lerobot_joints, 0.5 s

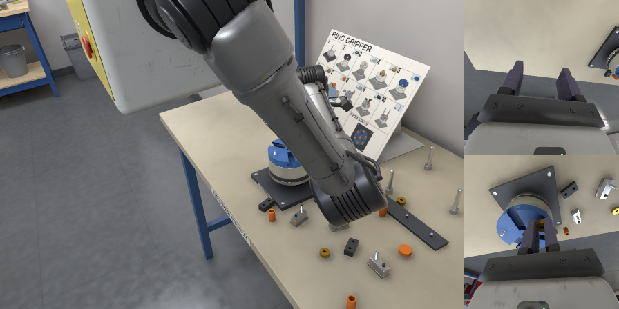R joints 25 15 -63 107 30 -104 75, 344 -14 144, 0 0 -100, -13 -99 0, 14. L joints 48 74 -79 124 64 -73 50, 351 358 230, 0 0 -100, -6 -100 0, 60. Torso joints 598. Base. Camera -141 -662 698, 32 75 -58, 88 -46 -11
{"right_j1.pos": 24.9, "right_j2.pos": 15.5, "right_j3.pos": -63.4, "right_j4.pos": 107.2, "right_j5.pos": 29.8, "right_j6.pos": -103.5, "right_j7.pos": 75.3, "right_grip.pos": 14, "left_j1.pos": 48.2, "left_j2.pos": 74.1, "left_j3.pos": -78.8, "left_j4.pos": 124.1, "left_j5.pos": 63.6, "left_j6.pos": -72.6, "left_j7.pos": 49.9, "left_grip.pos": 64, "t1.pos": 597.9, "forward.pos": 0.0, "left.pos": 0.0, "turn_left.pos": 0.0}

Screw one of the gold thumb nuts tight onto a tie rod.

{"right_j1.pos": 19.8, "right_j2.pos": 13.9, "right_j3.pos": -59.1, "right_j4.pos": 105.8, "right_j5.pos": 25.0, "right_j6.pos": -104.1, "right_j7.pos": 88.2, "right_grip.pos": 15, "left_j1.pos": 48.2, "left_j2.pos": 74.3, "left_j3.pos": -78.8, "left_j4.pos": 124.5, "left_j5.pos": 63.6, "left_j6.pos": -72.7, "left_j7.pos": 50.0, "left_grip.pos": 64, "t1.pos": 596.2, "forward.pos": 0.0, "left.pos": -0.1, "turn_left.pos": 0.0}
